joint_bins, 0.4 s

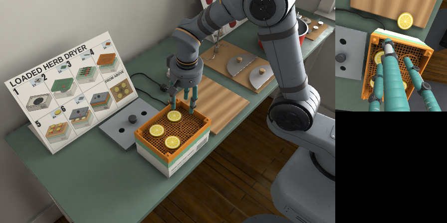R joints -10 -2 20 118 -19 45 38, 542 74 160, 7 -6 -100, -54 -84 2, 58. Torso joints 769. Base. Camera 104 610 888, 46 -48 -74, -72 -69 0

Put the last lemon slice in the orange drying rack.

153 146 108 153 142 124 123 116 128 128 128 128
